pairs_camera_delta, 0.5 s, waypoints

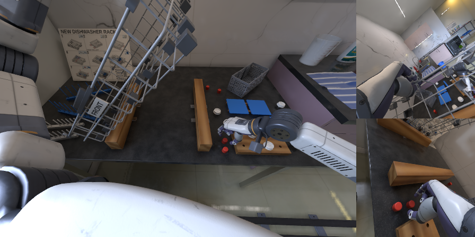R 211 86 538, 0 62 79, -69 -57 45, 24, tips 15 20 124, 15 74 125, 6 43 74, -10 40 67, -21 39 60. L -46 -320 295, 61 50 61, -79 36 50, 0, tips 15 -43 123, 23 -48 125, 6 -45 122, -10 -43 56, -22 -42 51. Base. Camera 512, 0 -62 -79

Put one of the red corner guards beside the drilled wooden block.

R: position x=+0 y=+11 z=+12 rotation rx=+0.2 ry=+0.3 rz=-0.3 grip=-1 thumb thumb_x=+0 thumb_y=+0 thumb_z=+1 index index_x=+0 index_y=+0 index_z=+0 middle middle_x=+0 middle_y=+0 middle_z=-1 ring ring_x=+0 ring_y=+0 ring_z=+0 little little_x=-1 little_y=+0 little_z=+0 | L: position x=+0 y=+0 z=-5 rotation rx=+0.1 ry=-0.4 rz=+0.6 thumb thumb_x=+4 thumb_y=-34 thumb_z=-19 index index_x=-5 index_y=+19 index_z=-10 middle middle_x=-2 middle_y=+11 middle_z=-8 ring ring_x=+1 ring_y=+1 ring_z=+1 little little_x=+1 little_y=+1 little_z=+0 | base forward=+0 left=+0 turn_left=+0.0
